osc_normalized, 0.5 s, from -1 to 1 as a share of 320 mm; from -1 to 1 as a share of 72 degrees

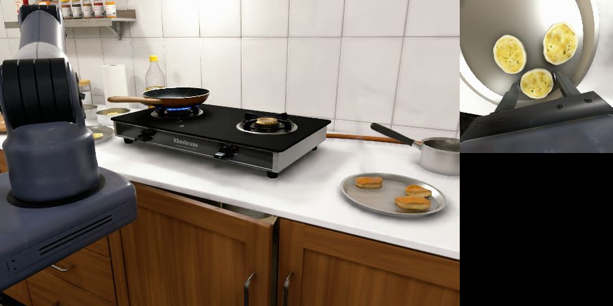R 423 573 879, 12 8 -99, 56 -83 0, 74. Base. Camera -238 -602 1242, 76 56 -33, 58 -81 -1

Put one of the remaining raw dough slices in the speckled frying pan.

[0.000, -0.001, -0.006, 0.000, 0.000, 0.000, 0.11, 0.000, 0.000, 0.000]
